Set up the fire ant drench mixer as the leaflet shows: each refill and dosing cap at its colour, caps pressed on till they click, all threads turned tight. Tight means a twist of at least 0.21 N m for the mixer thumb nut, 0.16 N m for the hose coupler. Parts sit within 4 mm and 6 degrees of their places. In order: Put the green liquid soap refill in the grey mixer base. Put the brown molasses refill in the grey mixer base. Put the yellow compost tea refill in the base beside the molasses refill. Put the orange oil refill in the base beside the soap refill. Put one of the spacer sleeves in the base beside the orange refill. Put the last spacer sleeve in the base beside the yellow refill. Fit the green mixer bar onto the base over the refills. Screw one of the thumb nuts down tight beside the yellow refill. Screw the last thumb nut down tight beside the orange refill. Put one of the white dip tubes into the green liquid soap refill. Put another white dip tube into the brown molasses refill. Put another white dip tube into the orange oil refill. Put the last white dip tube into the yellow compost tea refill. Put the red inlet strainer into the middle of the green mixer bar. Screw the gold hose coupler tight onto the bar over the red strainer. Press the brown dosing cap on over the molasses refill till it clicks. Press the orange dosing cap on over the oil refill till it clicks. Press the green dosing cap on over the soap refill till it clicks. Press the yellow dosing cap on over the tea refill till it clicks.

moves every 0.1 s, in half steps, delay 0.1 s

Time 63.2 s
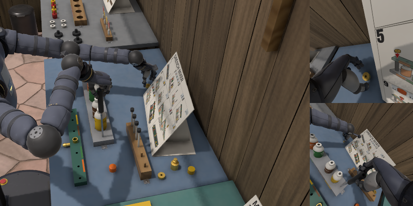C540 R457715516501600504579497561013t516532624i524561626m507559625r490543556l478542551e431681419 L506773619500600500446500416053t515487624i524420625m506419625r490460566l479461560e411720602

R499510502
R499512502
R499512502
R499510502
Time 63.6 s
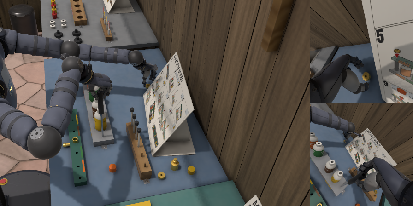C540 R457717516501600504579497561013t516532624i524561626m507559625r490543556l478542551e431682419 L506772619500600500446500416053t515487624i524420625m506419625r490460566l479461560e411720602

R499508502
R499508502
R499506502
hold
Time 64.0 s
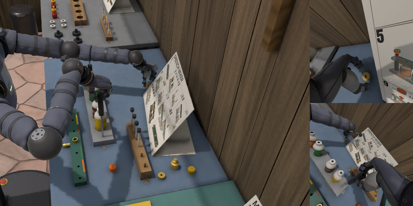C540 R457719516501600504579497561013t516532624i524561626m507559625r490543556l478542551e431683419 L506772619500600500446500416053t515487624i524420625m506419625r490460566l479461560e411720602

hold
R498502499
R499520497m499493497
R500544496
R500562496
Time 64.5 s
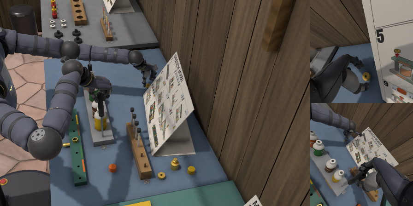C540 R457721516501600504579497561013t516532624i524561626m506559625r490543556l478542551e431684419 L506772619500600500446500416053t515487624i524420625m506419625r490460566l479461560e411720602

R501574498
R500578500
R498576499e499524497
R498568499
